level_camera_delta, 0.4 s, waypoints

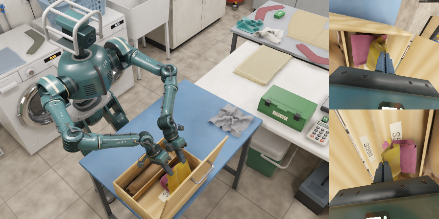R -16 1157 718, 50 80 -32, -59 59 55, 3. L 45 1159 786, 37 81 -46, 61 -58 -53, 2. Base. Camera 2084, -3 72 70, 100 4 0

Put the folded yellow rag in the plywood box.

R488519511507500507502 L487519511506500506498 B500500500
